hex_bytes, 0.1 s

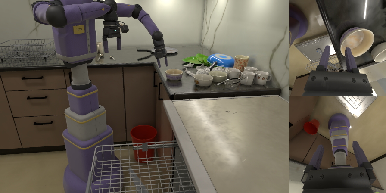R -149 203 979, 0 100 0, -64 0 -77, 68. L 112 370 1288, 21 98 -6, 94 -22 -25, 35. Camera 1301, 0 41 91, 100 1 0

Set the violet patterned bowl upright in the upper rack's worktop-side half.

8008008008008008000007E78318B27FF81781D7C3
